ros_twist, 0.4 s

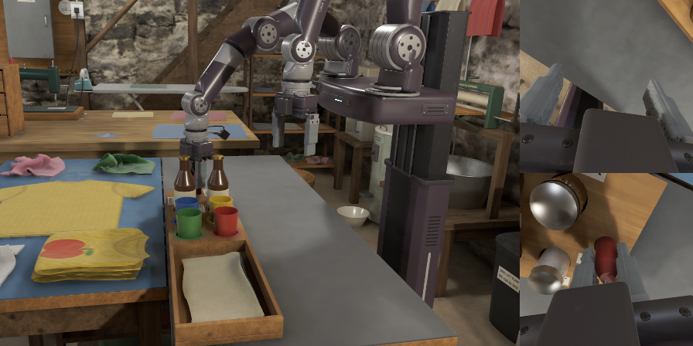R 519 -32 73, 0 0 -100, 51 -86 0, 25. L 310 209 231, 0 0 -100, 49 -87 0, 94. Base. Camera 628 1281 486, -21 -94 -28, -98 21 3

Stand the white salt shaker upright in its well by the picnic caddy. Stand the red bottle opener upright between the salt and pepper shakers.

right_twist: {linear: {x: 0.001, y: 0.000, z: -0.002}, angular: {x: 0.00, y: 0.00, z: -0.02}}
right_gripper: {position: 0.044}
left_twist: {linear: {x: 0.000, y: 0.000, z: 0.000}, angular: {x: 0.00, y: 0.00, z: 0.00}}
left_gripper: {position: 0.094}
cmd_vel: {linear: {x: 0.000, y: 0.000}, angular: {z: 0.000}}
